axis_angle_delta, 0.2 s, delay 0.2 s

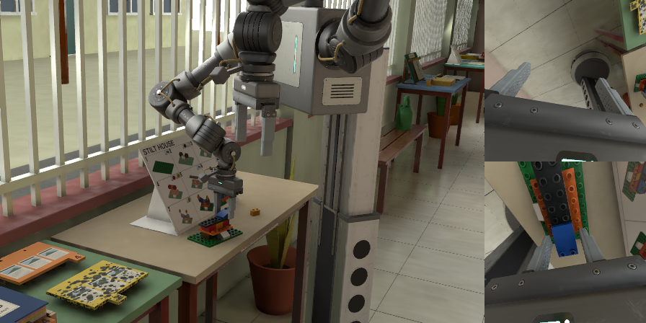R 217 -183 70, 0 0 -100, 46 -89 0, 46. L 427 469 466, 0 0 -100, 0 -100 0, 110. Base. Camera 894 1481 725, -39 -88 -26, -92 39 4

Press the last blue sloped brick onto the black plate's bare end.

right position: 0.0 0.0 1.3
left position: 0.0 0.0 0.0
base: 0.0 0.0 0.0
